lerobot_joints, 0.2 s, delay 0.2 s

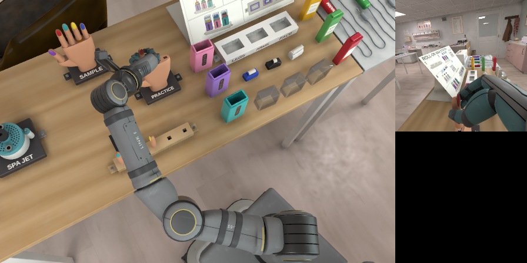R joints -46 85 -110 63 48 70 115, 650 -49 221, 70 -33 -63, -41 -91 2, 12, tips 13 25 104, 18 49 105, 3 50 105. Torso joints 494. Base. Camera 177 239 1061, 24 -27 -93, -69 -73 3
{"j1.pos": -45.9, "j2.pos": 85.4, "j3.pos": -109.5, "j4.pos": 62.7, "j5.pos": 48.3, "j6.pos": 70.2, "j7.pos": 115.0, "grip.pos": 15, "thumb_x.pos": 13.1, "thumb_y.pos": 25.1, "thumb_z.pos": 104.1, "index_x.pos": 17.7, "index_y.pos": 48.9, "index_z.pos": 105.4, "middle_x.pos": 3.0, "middle_y.pos": 50.2, "middle_z.pos": 104.8, "t1.pos": 494.3, "forward.pos": 0.0, "left.pos": 0.0, "turn_left.pos": 0.0}

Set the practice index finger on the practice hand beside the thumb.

{"j1.pos": -46.1, "j2.pos": 86.0, "j3.pos": -109.1, "j4.pos": 63.5, "j5.pos": 48.5, "j6.pos": 69.5, "j7.pos": 115.2, "grip.pos": 0, "thumb_x.pos": 14.3, "thumb_y.pos": 29.1, "thumb_z.pos": 103.3, "index_x.pos": 17.5, "index_y.pos": 46.1, "index_z.pos": 104.5, "middle_x.pos": 3.1, "middle_y.pos": 49.4, "middle_z.pos": 104.5, "t1.pos": 494.3, "forward.pos": 0.2, "left.pos": -0.2, "turn_left.pos": 0.0}
